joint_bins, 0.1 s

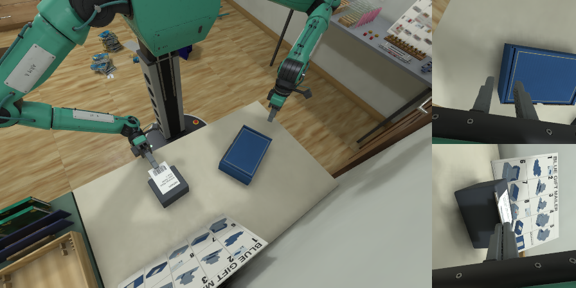R joints 4 63 -77 118 -73 -70 32, 384 -309 882, 98 1 -17, 17 0 99, 0. L joints 75 52 -96 117 68 -68 91, 509 196 977, 14 -13 -98, 35 -92 18, 30. Torso joints 773. Base. Camera 749 -364 1613, -36 37 -86, 61 79 9

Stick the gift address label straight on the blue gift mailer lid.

128 128 128 128 128 128 128 1 128 120 129 122 130 126 130 70 128 128 128 128
